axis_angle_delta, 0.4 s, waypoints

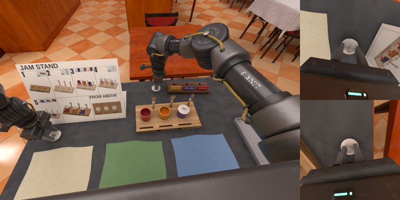R 652 -110 24, 0 3 -100, 100 -2 0, 23. L 405 420 24, 0 -4 -100, 100 -3 1, 35. Base. Head -7 53. Camera 124 -9 586, 60 -7 -80, -12 -99 0

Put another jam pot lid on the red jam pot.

right position: 0.0 0.0 0.0; rotation: -0.19 -0.98 0.03 0.4; gripper: 1.7
left position: 0.0 0.0 0.0
base: 0.0 0.0 0.0
